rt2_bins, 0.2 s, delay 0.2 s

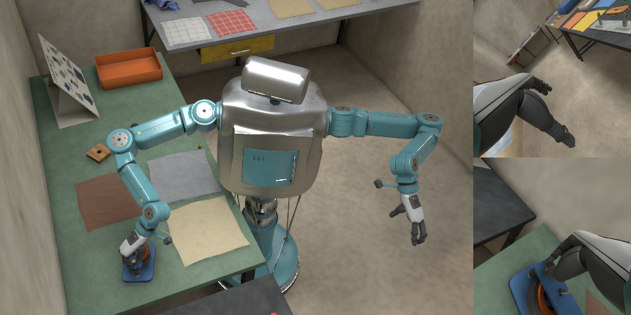R 467 -455 114, 1 0 -100, 50 -86 1, 0, tips 16 37 124, 16 61 125, 6 44 64. L 400 430 282, 0 0 -100, -88 -47 0, 96, tips 15 12 123, 21 -106 124, 4 -106 125. Base. Camera 1261 -132 1512, -68 1 -73, -3 100 3

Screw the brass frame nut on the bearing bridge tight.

0 129 128 128 128 129 83 255 128 128 128 128 128 128 128 128 128 128 128 128 128 128 128 0 128 128 128 128 128 128 128 128 128 128 128 128
